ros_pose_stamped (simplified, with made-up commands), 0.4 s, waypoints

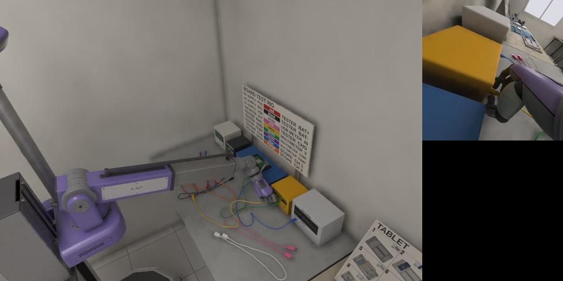R 832 -179 28, 28 -7 -96, -22 -98 1, 4, tips 18 31 104, 18 64 105, 6 36 87, -8 31 78, -18 33 70. Base. Camera 169 -889 1098, 37 73 -57, 84 -52 -12
pose: {position: {x: 0.8319, y: -0.1792, z: 0.0276}, orientation: {x: 0.983, y: -0.110, z: 0.144, w: 0.019}}
gripper: {position: 0.0038}
thumb: {thumb_x: 0.0179, thumb_y: 0.0311, thumb_z: 0.1039}
index: {index_x: 0.0184, index_y: 0.0638, index_z: 0.1047}
middle: {middle_x: 0.0061, middle_y: 0.0360, middle_z: 0.0869}
ring: {ring_x: -0.0082, ring_y: 0.0312, ring_z: 0.0780}
little: {little_x: -0.0183, little_y: 0.0325, little_z: 0.0705}
base: {forward: 0.0000, left: 0.0000, turn_left: 0.000}

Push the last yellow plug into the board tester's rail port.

pose: {position: {x: 0.8019, y: -0.1726, z: 0.0742}, orientation: {x: 0.989, y: -0.032, z: 0.145, w: 0.008}}
gripper: {position: 0.0041}
thumb: {thumb_x: 0.0178, thumb_y: 0.0311, thumb_z: 0.1038}
index: {index_x: 0.0184, index_y: 0.0635, index_z: 0.1046}
middle: {middle_x: 0.0058, middle_y: 0.0363, middle_z: 0.0865}
ring: {ring_x: -0.0083, ring_y: 0.0312, ring_z: 0.0778}
little: {little_x: -0.0182, little_y: 0.0326, little_z: 0.0699}
base: {forward: 0.0000, left: -0.0008, turn_left: 0.000}
